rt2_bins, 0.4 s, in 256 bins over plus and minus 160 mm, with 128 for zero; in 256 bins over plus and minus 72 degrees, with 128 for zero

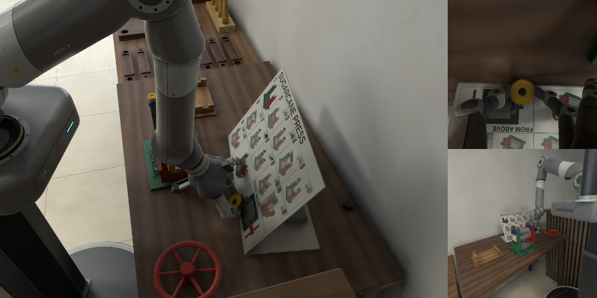R 509 144 35, 48 10 -87, -18 98 1, 43, tips 0 -34 176, 30 120 161, 0 32 178, -30 120 161. Base. Camera 532 -427 845, -6 68 -73, 100 9 0

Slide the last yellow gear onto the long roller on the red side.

0 127 128 132 128 127 130 209 128 131 127 128 120 134 128 124 126 128 120 133 128 128 128
